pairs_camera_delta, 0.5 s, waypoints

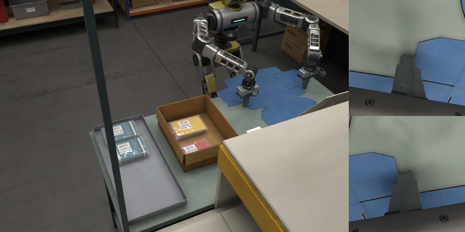R 386 -61 1867, 1 77 64, -91 27 -31, 0. L 753 -171 1991, 1 76 65, -91 27 -31, 0. Base. Camera 1200, 0 -75 -66

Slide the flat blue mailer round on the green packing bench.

R: position x=-3 y=-2 z=+4 rotation rx=+1.4 ry=+0.5 rz=+1.0 | L: position x=-3 y=+3 z=-3 rotation rx=+0.4 ry=+0.9 rz=+1.1 | base forward=+0 left=+0 turn_left=+0.0
